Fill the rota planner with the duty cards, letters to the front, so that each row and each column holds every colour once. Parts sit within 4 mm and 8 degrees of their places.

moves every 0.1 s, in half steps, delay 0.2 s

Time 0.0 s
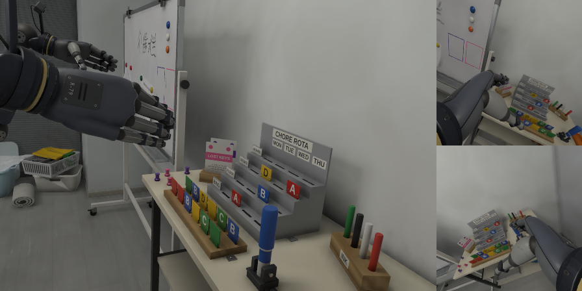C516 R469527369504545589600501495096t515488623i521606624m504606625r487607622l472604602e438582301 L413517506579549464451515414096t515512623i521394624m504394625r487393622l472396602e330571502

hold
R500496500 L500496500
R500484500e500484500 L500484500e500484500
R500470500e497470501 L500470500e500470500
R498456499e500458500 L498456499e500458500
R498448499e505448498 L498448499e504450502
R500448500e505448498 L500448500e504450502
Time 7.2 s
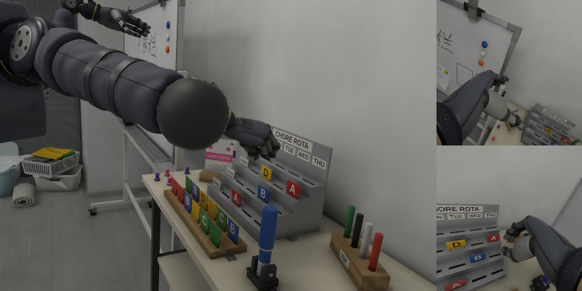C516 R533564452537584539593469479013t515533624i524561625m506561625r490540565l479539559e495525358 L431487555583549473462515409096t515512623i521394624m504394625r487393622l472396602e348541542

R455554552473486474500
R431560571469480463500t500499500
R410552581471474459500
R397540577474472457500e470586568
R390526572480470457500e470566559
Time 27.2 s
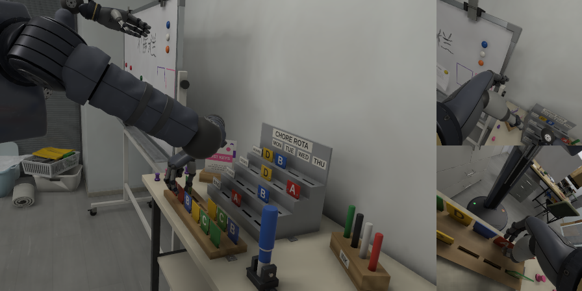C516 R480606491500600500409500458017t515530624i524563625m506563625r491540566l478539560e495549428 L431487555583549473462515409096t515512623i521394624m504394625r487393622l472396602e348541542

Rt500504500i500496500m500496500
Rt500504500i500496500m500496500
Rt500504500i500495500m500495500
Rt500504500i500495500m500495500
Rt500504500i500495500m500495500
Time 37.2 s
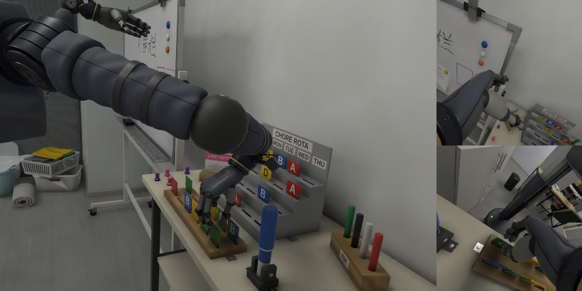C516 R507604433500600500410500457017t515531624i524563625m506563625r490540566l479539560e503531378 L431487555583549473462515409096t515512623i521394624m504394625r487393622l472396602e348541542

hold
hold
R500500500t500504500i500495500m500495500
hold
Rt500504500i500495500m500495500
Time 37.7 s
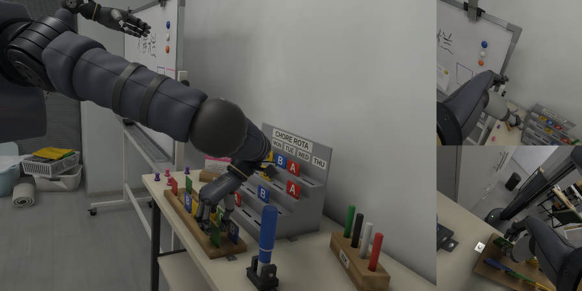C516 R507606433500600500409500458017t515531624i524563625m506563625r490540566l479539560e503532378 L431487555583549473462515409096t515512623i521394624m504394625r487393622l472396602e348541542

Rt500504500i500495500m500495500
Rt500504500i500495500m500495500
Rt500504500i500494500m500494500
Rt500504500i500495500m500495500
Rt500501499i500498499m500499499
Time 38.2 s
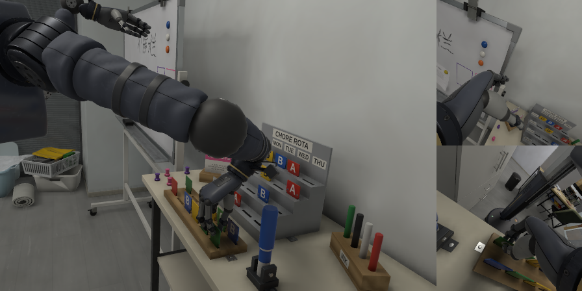C516 R507606433500600500409500458002t515538624i524555626m506554626r490540566l479539560e503532378 L431487555583549473462515409096t515512623i521394624m504394625r487393622l472396602e348541542

Rt500506498i499498498m500498498r500500499l500500499
Rt501511496i499496498m500496497r500500497l500500497
R500496500t501513496i499495498m499495497
R500480500t501511496r500500497l501500497
R502460501500504500500t501511496i498494498m499494497r500500497l501501497
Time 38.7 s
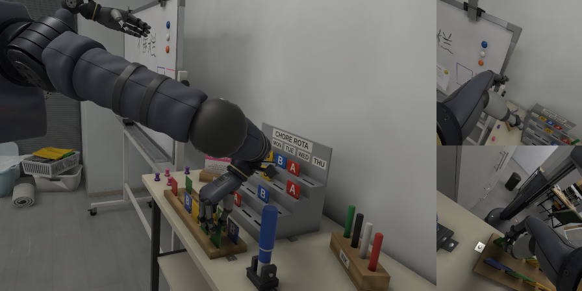C516 R507606433500600500409500458000t515539624i524553625m507553625r490540564l479539558e503532378 L431487555583549473462515409096t515512623i521394624m504394625r487393622l472396602e348541542

R507440503500516500500r500500497
R514428509500532500500r500500497l500500498
R523432513499552502500m500495498r500500497l500500498
R530444516499568502500
R535452519501576503500
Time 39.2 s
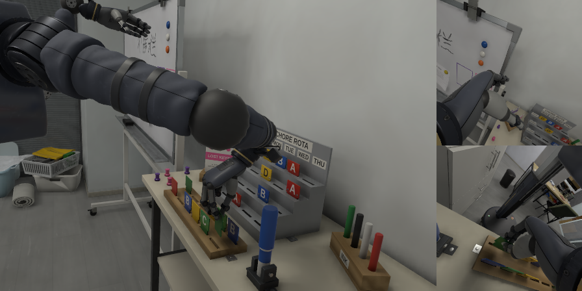C516 R509592434500600500404500473000t515540624i523553626m506552625r491540560l479539554e503526374 L431487555583549473462515409096t515512623i521394624m504394625r487393622l472396602e348541542

R538458523500576504500r499501498l500501499
R540462523502576505500
R542466524502576505500
R544470523505576504500r500502499l500501499
R546472524506576505500
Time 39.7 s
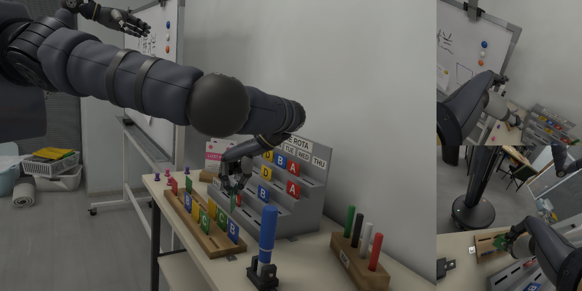C516 R519580440497600501409496542000t515540624i523553626m506553625r490541557l479541552e502520368 L431487555583549473462515409096t515512623i521394624m504394625r487393622l472396602e348541542

R546474524506576505500
R546478524508576506500
R548480525510576503500
R548480525511576501500
R545482526513576502500
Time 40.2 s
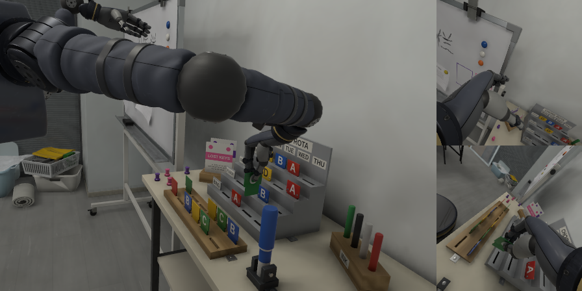C516 R531574447495599510459489590000t515540624i523553626m506553625r490542556l478541551e498512361 L431487555583549473462515409096t515512623i521394624m504394625r487393622l472396602e348541542

R543486525515572501500
R536490522512564497500
R531492519511554496500
R527492517511548496500
R524494516508542497500
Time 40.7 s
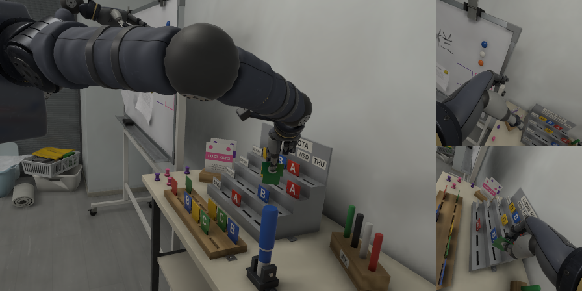C516 R543569453505598521521478595000t515540624i523553626m506553625r490542556l478541551e496506356 L431487555583549473462515409096t515512623i521394624m504394625r487393622l472396602e348541542

R522494515506536496500
R520496514506534496500
R520496514509534495500
R522496515510538494500
R525498517508544493500
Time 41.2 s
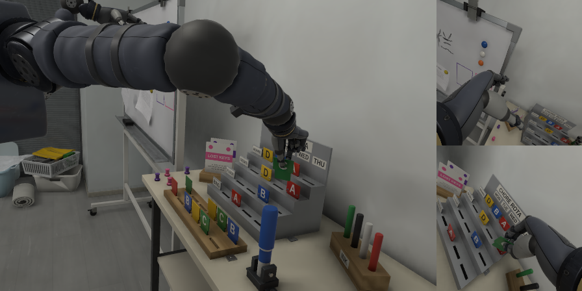C516 R550568458516596525552471580000t515540624i523553626m506553625r490542556l478541551e496507357 L431487555583549473462515409096t515512623i521394624m504394625r487393622l472396602e348541542

R529496518509546491500
R535496524510548489500
R548500530508550488500e523560553
R552508531505544489500e522564561
R539512525503526493500
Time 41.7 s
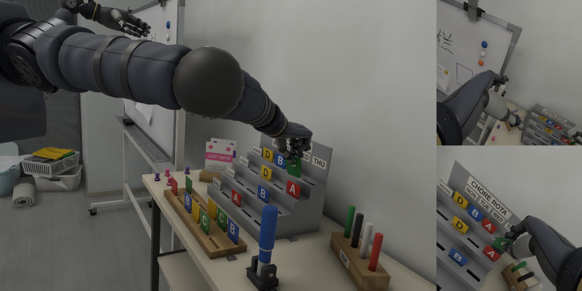C516 R558567463532592522576460551000t515540624i523552626m506553625r490542556l478541551e500519365 L431487555583549473462515409096t515512623i521394624m504394625r487393622l472396602e348541542

R523520513
R512510503
hold
hold
hold
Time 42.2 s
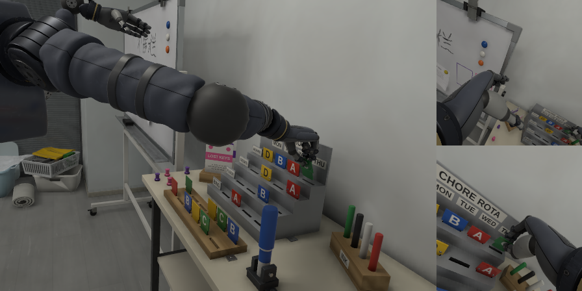C516 R566570467539590518582456537000t515540624i523552626m506553625r490542556l478541551e502526372 L431487555583549473462515409096t515512623i521394624m504394625r487393622l472396602e348541542

R499510502498500499500
R498518499
R498520499498498499500
R502516501
R509510504
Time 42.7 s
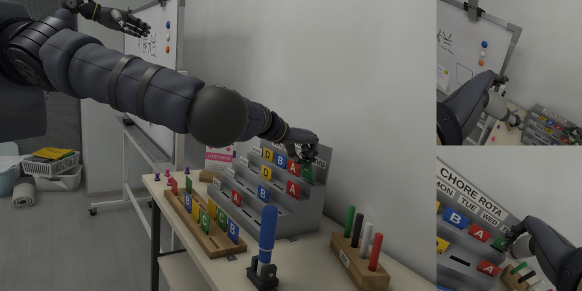C516 R566572467540590518582456538000t515540624i523552626m506553625r490542556l478541551e502527373 L431487555583549473462515409096t515512623i521394624m504394625r487393622l472396602e348541542

R516506508
R516504508
R512508508
R507512503
R504516500
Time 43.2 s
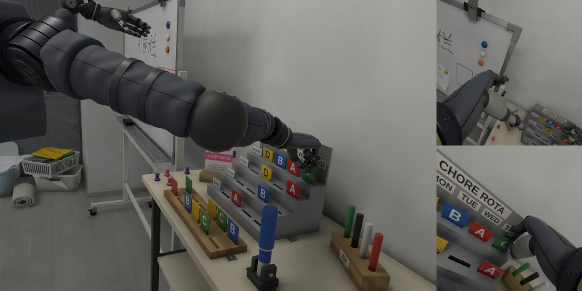C516 R569575468540590518581456539000t515540624i524553626m506553625r490542556l478541551e503529375 L431487555583549473462515409096t515512623i521394624m504394625r487393622l472396602e348541542

R501514498
R500510500
hold
hold
Rt501509497i498493497m499493496r500501499
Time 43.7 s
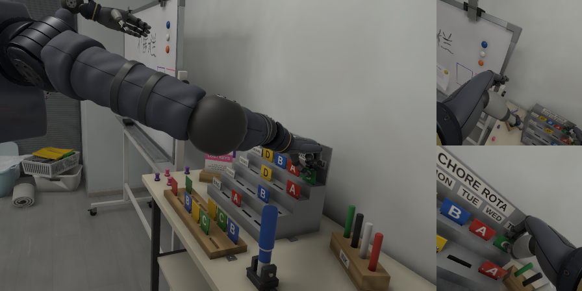C516 R570578469540590518581456538000t515540624i524553626m506553626r490542556l478541551e502531376 L431487555583549473462515409096t515512623i521394624m504394625r487393622l472396602e348541542

hold
Rt501507498i499494498m500495497
R498500499t500502499i500498499m500498499r500499500
R496500498t500499500i500501500m500501500
Rt500498500i500502500m500502500
R496496498t500496500i500503500m500503500
R494480499t500495500i500503500m500503500
R491466500t500493500i500508499m500508499r500498503l500499504
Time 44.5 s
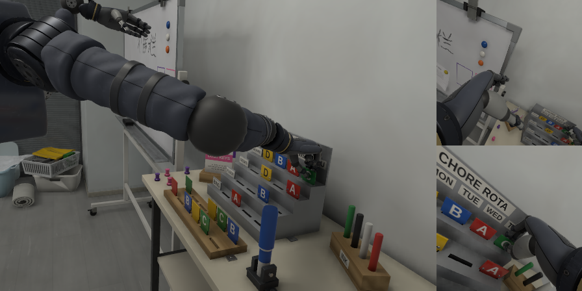C516 R570579469540590518581456539002t515539624i524556626m506556626r490542556l478541551e502530376 L431487555583549473462515409096t515512623i521394624m504394625r487393622l472396602e348541542

R472470502t500495501i500509499m500507499r500499506l500499503
R449484505i500504500m500504500r500499505l501498506
R426498507499500502500
R412506509t500499500i500498500m500499500r500500502l501499504
R400514510498500504500r500500502l500500502
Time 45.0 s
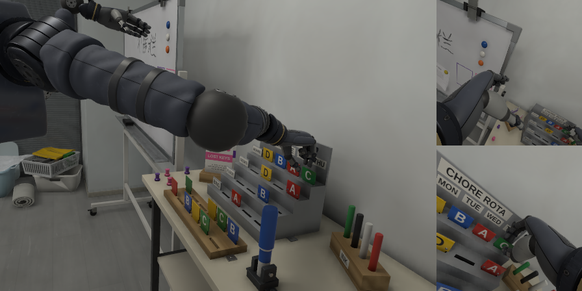C516 R561573469540590518581456538018t515531624i524565626m506564626r490540562l479539556e502528373 L431487555583549473462515409096t515512623i521394624m504394625r487393622l472396602e348541542

R397518511497500505500r500500502
R397522511r500500502l500500501
R397526511498500504500r500500502e499524515
R398530509497500505500
R398530509
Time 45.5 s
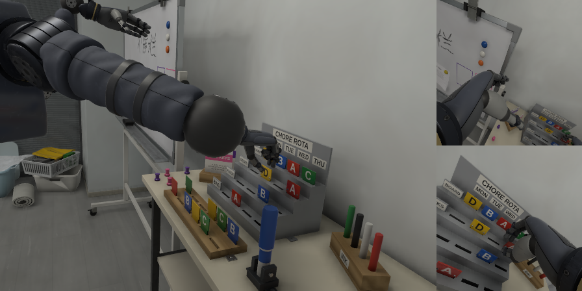C516 R535577472537591517583459539017t515531624i524563625m506564625r490540565l479539559e501532374 L431487555583549473461515409096t515512623i521394624m504394625r487393622l472396602e348541542

R398534509498500504500
R400536510497500505500
R402540511
R404544510498500504500e480560542
R412548509498500504500
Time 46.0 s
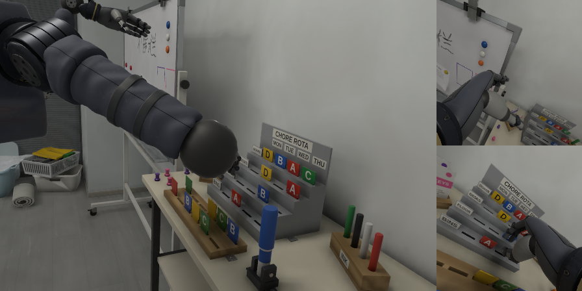C516 R507586474534593515584463539017t515531624i524563625m506563625r490540566l479539560e498546382 L431487555583549473462515409096t515512623i521394624m504394625r487393622l472396602e348541542

R421552509498500504500
R442556506
R463556502499500502500
R484546501
R496534500
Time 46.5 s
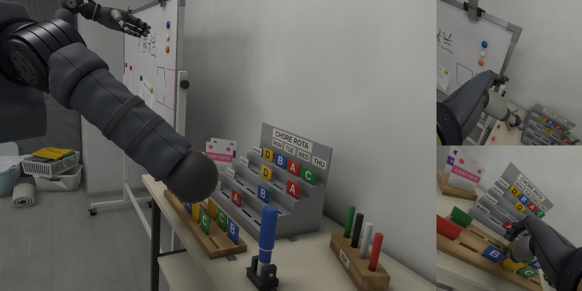C516 R487600476532594514585465540018t515531624i524563625m506563625r490540566l479539560e491560389 L431487555583549473462515409096t515512623i521394624m504394625r487393622l472396602e348541542

R500518500
R500508500
hold
hold
Rt500504500i500496500m500496500
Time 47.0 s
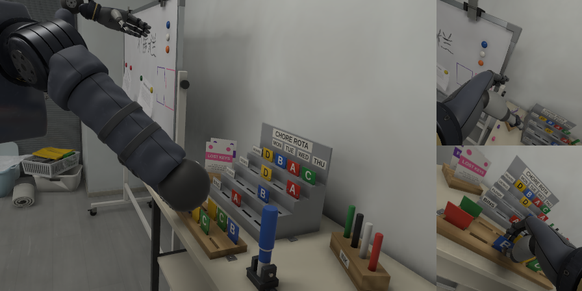C516 R486606476531594514585466540018t515531624i524563625m506563625r490540566l479539560e490561389 L431487555583549473462515409096t515512623i521394624m504394625r487393622l472396602e348541542

Rt500505500i500495500m500495500
Ri500495500m500495500
Rt500504500i500495500m500495500
Rt500504500i500495500m500495500
Rt500504500i500494500m500495500
Rt500504500i500495500m500495500
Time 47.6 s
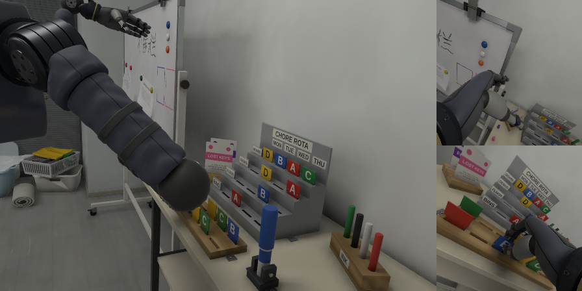C516 R486606476531594514585466540005t515536624i524556626m506556626r490540566l479539560e490561389 L431487555583549473462515409096t515512623i521394624m504394625r487393622l472396602e348541542

Rt500502499i499498499m500499499
Rt501506497i499497498m500498498r500500499l500500499
Rt501511496i498496498m500496497r500500497l501500497
R500498500t501512496i499495498m500495497
R500484500r500500497l501501497e507492503
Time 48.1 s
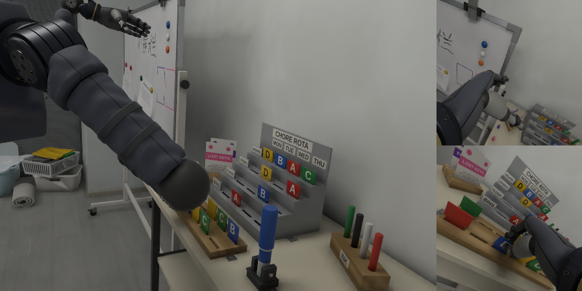C516 R486606476531594514585466540000t515539624i524553625m506553625r490540565l479539559e490561389 L431487555583549473462515409096t515512623i521394624m504394625r487393622l472396602e348541542

R502466501r500500497e511486505
R514452509l500500498e514482507
R530446521r500500497l500500498e519480511
R552444536501500498500e523476517
R568444548502500496500r500501497l500501498e523472522
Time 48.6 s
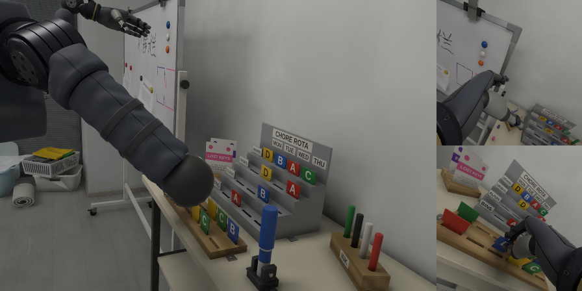C516 R488599477531594514585466540000t515540624i524553625m507553625r490540560l479540555e493558391 L431487555583549473462515409096t515512623i521394624m504394625r487393622l472396602e348541542

R579448553502502496500e521472526
R582452555502502496500
R585454558504500497500r499501499l500501498
R585456558504500495500
R586462557
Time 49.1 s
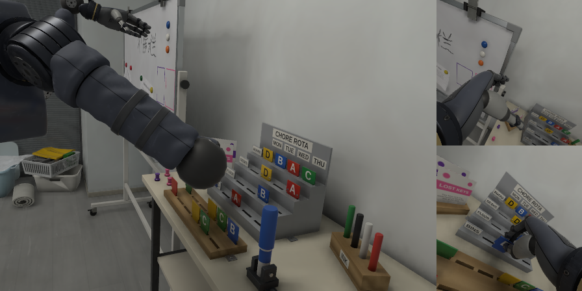C516 R507585491534593515585463539000t515540624i524553625m507553625r491541557l479541552e498551398 L431487555583549473462515409096t515512623i521394624m504394625r487393622l472396602e348541542

R582470555502500496500r500501499e511482538
R574480549502500496500e509484537
R562490541502500496500e504490533
R546504529
R529514518
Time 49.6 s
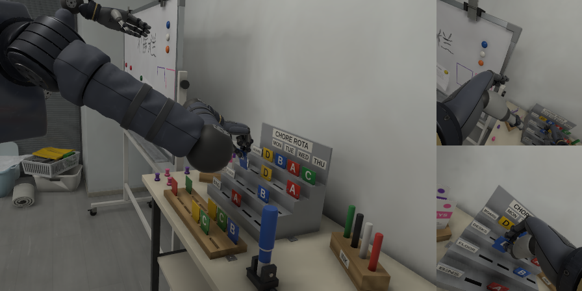C516 R529577505536592516584460538000t515540624i524553625m507553625r490542556l478541551e500547408 L431487555583549473462515409096t515512623i521394624m504394625r487393622l472396602e348541542

R514512507
hold
hold
hold
hold
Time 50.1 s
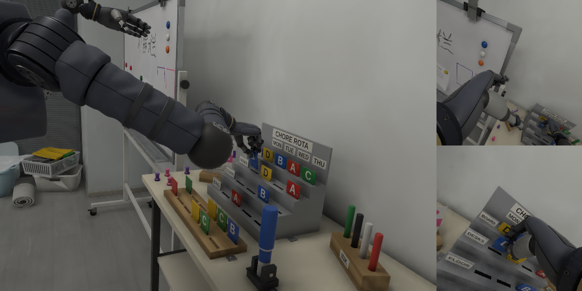C516 R535579509537591517583460538000t515540624i524553625m507553625r490542556l478541551e500548410 L431487555583549473462515409096t515512623i521394624m504394625r487393622l472396602e348541542

R499510502
R499518502
R499520502500502500500
R502518501
R505512503
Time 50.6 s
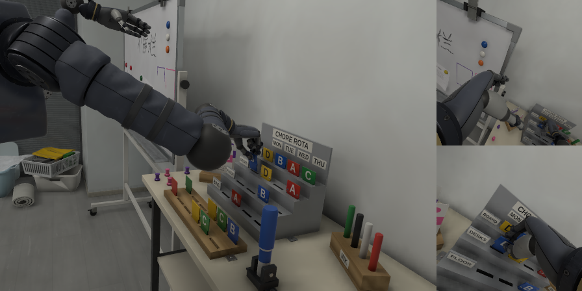C516 R535581509537591517584460537000t515540624i524553625m507553625r490542556l478541551e499549410 L431487555583549473462515409096t515512623i521394624m504394625r487393622l472396602e348541542

R510506503
R512504503
R509508504
R503514504
R502520501
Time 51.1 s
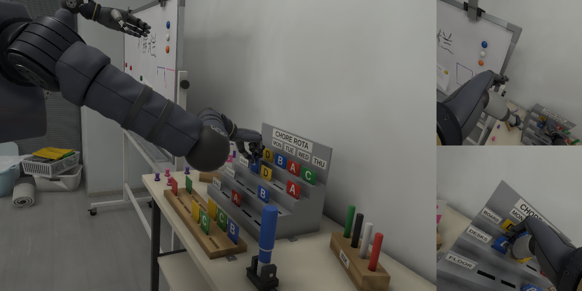C516 R537584510537591517584460537000t515540624i524553625m507553625r490542556l478541551e499550411 L431487555583549473462515409096t515512623i521394624m504394625r487393622l472396602e348541542

R500518500
R500510500
Rt502510496m499495498r500501500
hold
hold
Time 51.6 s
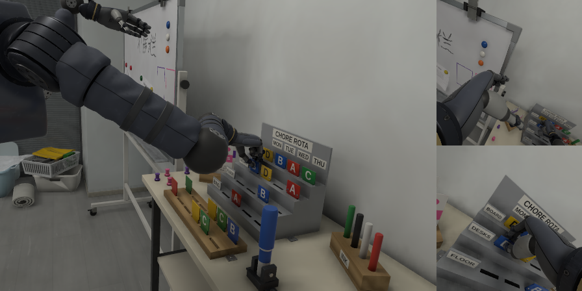C516 R537587510537591517584460537000t515540623i524553625m506554625r490543556l478541551e498551411 L431487555583549473462515409096t515512623i521394624m504394625r487393622l472396602e348541542

R498500499t501505499i499497499m500497499
Rt500500501i500499500m501500500r500499500
R496500498t500498500i500501500m500501500
R495496497t500497500i500503500m500503500
R496482498t500496499i500504499m500503499
R496466494t500493500i500507499m500507499r500499502l500499501
R489466477i499507499l500498505e511482477
R479480455t500496501i499504500r500499506e512484457
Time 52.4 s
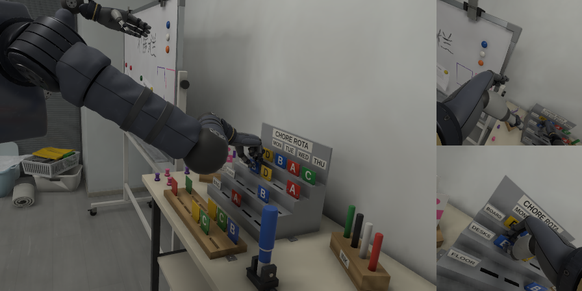C516 R536585510537591517584460537007t515536623i524558625m507558625r490542556l478541551e498550410 L431487555583549473462515409096t515512623i521394624m504394625r487393622l472396602e348541542

R472494433499500502500r500499504e510486436
R464504417l501500502
R460512408498498504500r500500502
R457518404498498504500l500500502
R458524402498500504500r500500502l500500502
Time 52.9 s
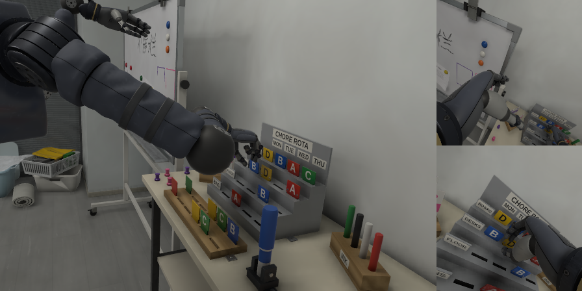C516 R529582494536592517584460537017t515531624i523563625m507564625r490540562l479539556e500546393 L431487555583549473461515409096t515512623i521394624m504394625r487393622l472396602e348541542

R457528404498500504500r500500502e497460419
R459534405497500505500r500500502l500500502
R460538408r500500502
R461544415496498503500
R465548424496498503500
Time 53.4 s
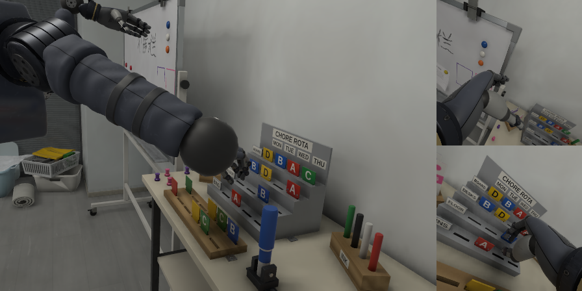C516 R518589468533593516585464538017t515531624i523563625m507564625r490541565l478539559e499536372 L431487555583549473461515409096t515512623i521394624m504394625r487393622l472396602e348541542

R474552443l501500500
R484552464499500502500
R493546483
R498536495
R500520500
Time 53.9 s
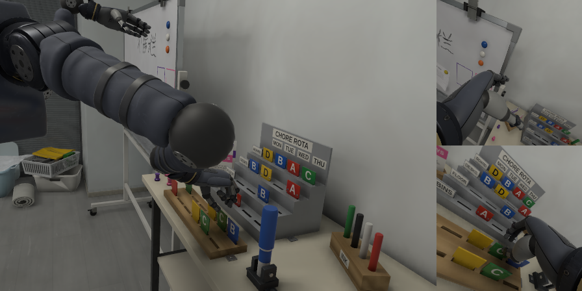C516 R511602452531594515585465540017t515531624i523563625m507564625r490541566l479539560e497533365 L431487555583549473461515409096t515512623i521394624m504394625r487393622l472396602e348541542

hold
hold
hold
Rt500505500i500496500m500496500
hold
Rt500505500i500496500m500495500
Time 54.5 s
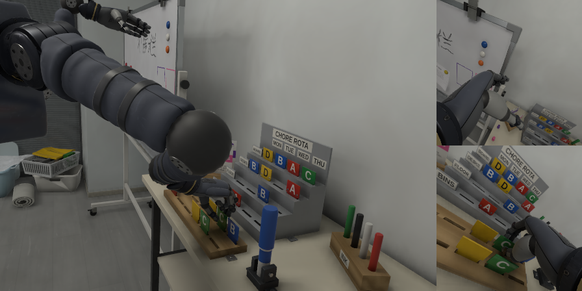C516 R511606452531594515585466540017t515531624i523563625m507563625r490541566l479539560e496535365 L431487555583549473462515409096t515512623i521394624m504394625r487393622l472396602e348541542

Rt500505500i500496500m500495500
Rt500505500i500496500m500495500
Rt500505500i500496500m500495500
Rt500505500i500496500m500495500
Rt500500499m499500500
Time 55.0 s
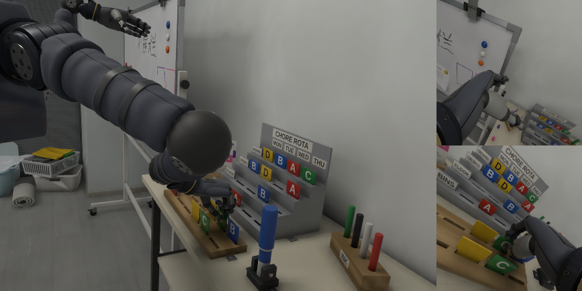C516 R511606452531594515585466540002t515539625i524556625m507556625r490541566l479539560e496535365 L431487555583549473462515409096t515512623i521394624m504394625r487393622l472396602e348541542

Rt500506498i499498499m499498499
Rt501511496i499497498m499496497r500500497l500500498
Rt502515495i499496498m500494497
Rr500500497l501500497
R500492500t501512496i499495498r500500497
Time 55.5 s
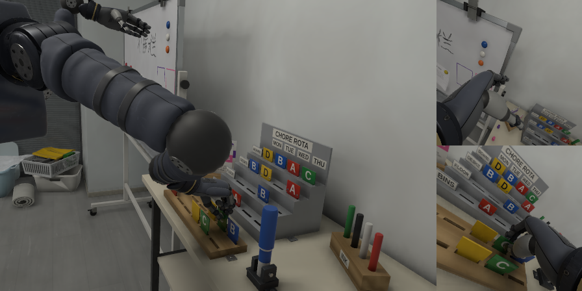C516 R511606452531594514585466540000t515541624i523555625m506555625r490541564l479539558e496535365 L431487555583549473462515409096t515512623i521394624m504394625r487393622l472396602e348541542

R500480500l501500498
R505464503r499500497l500500498
R512450508
R525440517m499494497r500500497l500500498
R542436529501500498500
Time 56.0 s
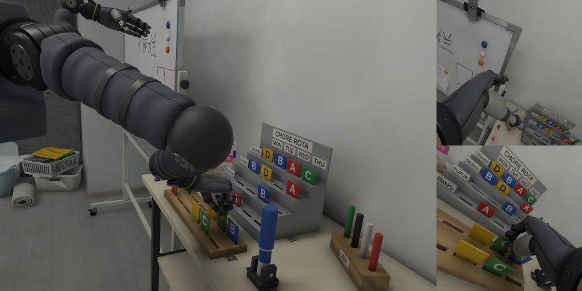C516 R511601453531594514585466540000t515541624i524555625m507554625r490540560l479539555e497531364 L431487555583549473462515409096t515512623i521394624m504394625r487393622l472396602e348541542

R554440539502500496500r500501498l500501498
R563444544503502495500
R569448546e511500523
R572450550502500496500r500501499l500501499
R572458550503500495500
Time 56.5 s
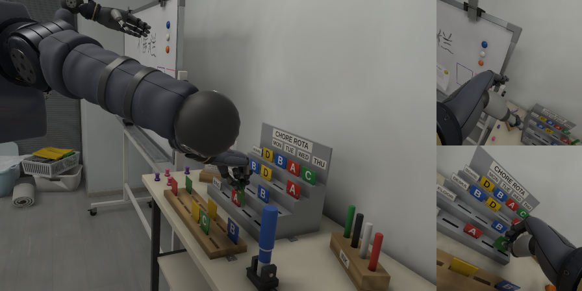C516 R525585462534593515585463538000t515541624i524555625m506554625r490541557l479540552e500528368 L431487555583549473462515409096t515512623i521394624m504394625r487393622l472396602e348541542

R571468547
R566478543504500497500r499501499l500501499
R558490537
R543504527502500496500
R527514517
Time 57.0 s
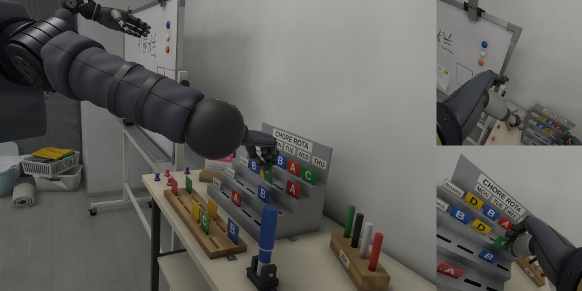C516 R543576474536592517584460538000t515541624i524555625m506554625r490542556l478542551e502533377 L431487555583549473462515409096t515512623i521394624m504394625r487393622l472396602e348541542

R514516509
R505508503
hold
hold
hold
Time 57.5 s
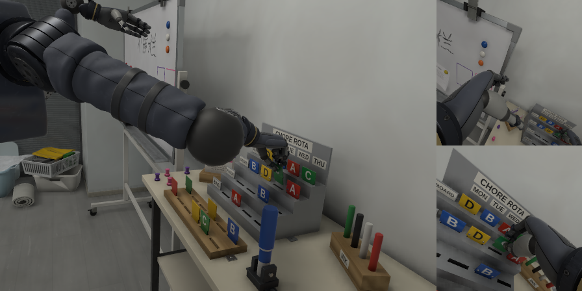C516 R549579478537591517583459538000t515541624i524555625m506554625r490542556l478542551e502536379 L431487555583549473462515409096t515512623i521394624m504394625r487393622l472396602e348541542

hold
R496508498498498499500
R494516499497494501500
R496520500
R501518498498498499500
R507512503
R513506506
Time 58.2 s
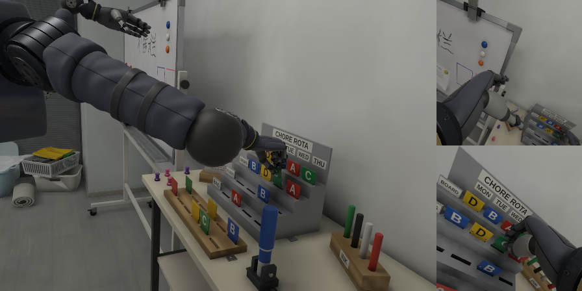C516 R548582478536592517582460540000t515541624i524555625m506554625r490542556l478542551e501537379 L431487555583549473462515409096t515512623i521394624m504394625r487393622l472396602e348541542

R514504507
R513506506
R507512503
R502518501
R500516500
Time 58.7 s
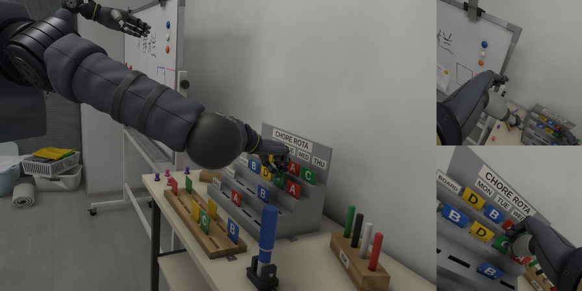C516 R551584479537591517582460541000t515541624i524555625m506554625r490542556l478542551e501538381 L431487555583549473462515409096t515512623i521394624m504394625r487393622l472396602e348541542

R500510500
hold
R500502500
hold
hold
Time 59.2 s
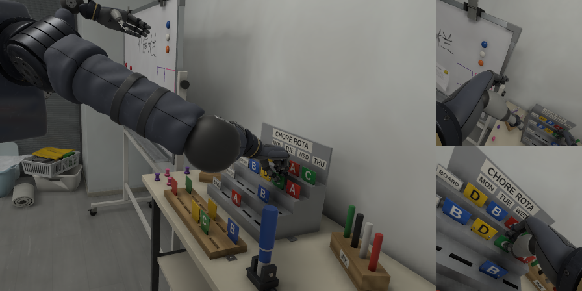C516 R551587479537591517582460541000t515541624i524555625m506554625r490542556l478542551e501539381 L431487555583549473462515409096t515512623i521394624m504394625r487393622l472396602e348541542

Rt500509497i499496499m500495498
R498500499t500503499i500499499m500498499
R496500498t500499500i500501500m500501500
R496496498t500498500i500502500m500502500e504490497
R496482500t500497500i500503500m500503500
R493466501500498500500t500495500i500503500m500503499
